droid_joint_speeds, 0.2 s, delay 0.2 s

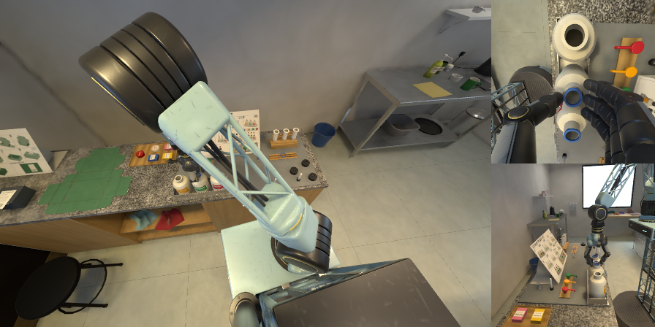R joints -54 36 -24 117 26 33 20, 537 321 176, 0 -1 -100, 99 -16 0, 34, tips 0 -30 176, 30 27 178, 0 28 178, -30 27 178. Torso joints 660. Base. Camera 10 185 941, 56 -15 -81, -26 -97 0

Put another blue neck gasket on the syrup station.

[0.00, 0.01, 0.01, 0.00, 0.01, -0.01, 0.00, 0.77, 0.000, -0.007, 0.002, 0.000, 0.005, 0.000, 0.000, 0.007, -0.003, 0.000, 0.006, 0.000, 0.000, 0.000, 0.000, 0.00]
